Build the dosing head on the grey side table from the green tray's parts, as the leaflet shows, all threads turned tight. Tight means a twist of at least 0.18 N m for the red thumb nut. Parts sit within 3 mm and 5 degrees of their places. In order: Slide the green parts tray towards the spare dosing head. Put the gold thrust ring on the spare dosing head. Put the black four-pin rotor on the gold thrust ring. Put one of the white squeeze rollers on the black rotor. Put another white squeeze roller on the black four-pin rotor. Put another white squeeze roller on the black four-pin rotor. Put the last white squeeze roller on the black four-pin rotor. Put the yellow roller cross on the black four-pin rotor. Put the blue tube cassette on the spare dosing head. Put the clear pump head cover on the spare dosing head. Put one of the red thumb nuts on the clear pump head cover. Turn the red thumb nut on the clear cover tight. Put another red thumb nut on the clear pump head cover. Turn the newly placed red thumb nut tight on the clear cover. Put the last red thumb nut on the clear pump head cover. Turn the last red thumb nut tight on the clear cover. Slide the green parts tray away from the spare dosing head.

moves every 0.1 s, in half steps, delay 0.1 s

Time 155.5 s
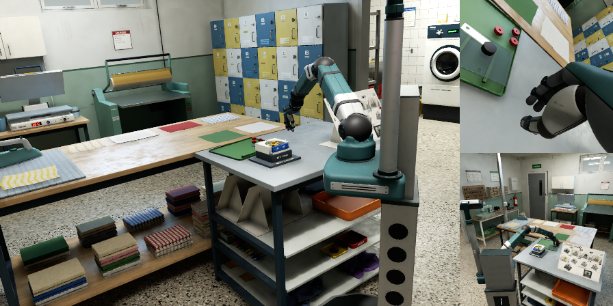C516 R572623767511599504466500594017t515531624i524563625m507563625e595535660

R498500500 B493500559
B492500564
B491500569
R500500498 B491499574
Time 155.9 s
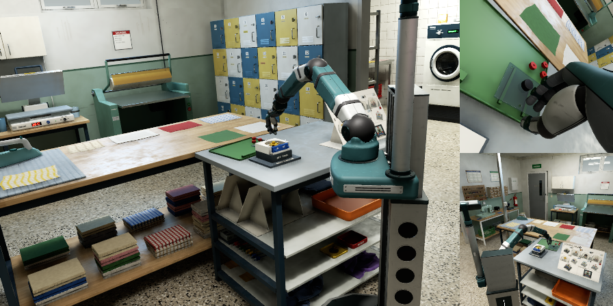C516 R545623755510599506451500587017t515531624i524563625m507563625e586535653

B491499578
B491499581
B490499583
B490499586
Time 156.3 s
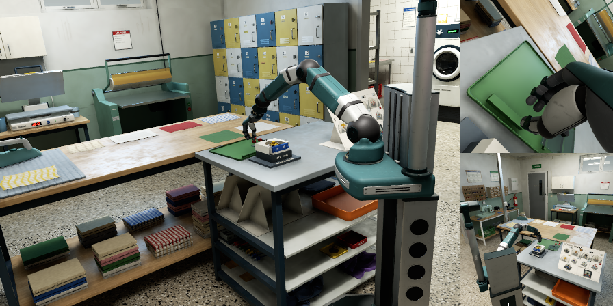C516 R513623732509599508433500574017t515531624i524563625m507563625e576535642

B489499588
B489499588
B489499589
B490499588
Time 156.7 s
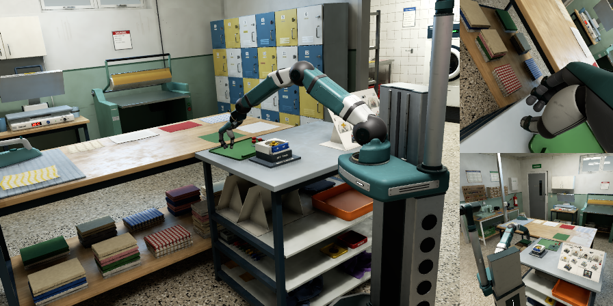C516 R485623699506599510416500555017t515531624i524563625m507563625e568535628

R498500498 B490499587
B490499584
B490499583
B491499579
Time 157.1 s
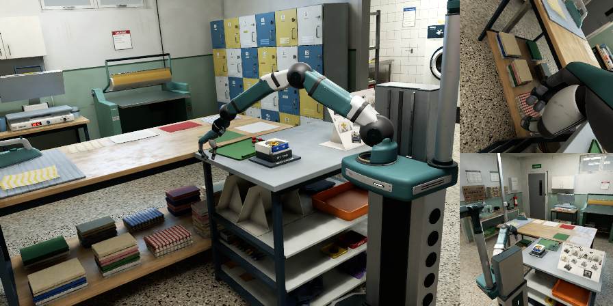C516 R465623660504599511405500532017t515531624i524563625m507563625e563535612

R500500500 B491499575
B491499571
B492499567
B493499561
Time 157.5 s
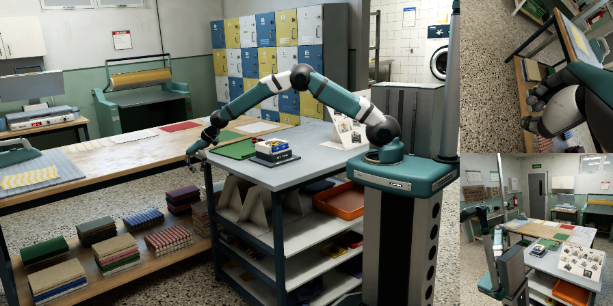C516 R456623623501599511401500511017t515531624i524563625m507563625e563535597

R498500500 B494499555
B494499549
B495499543
R502500500 B496499536
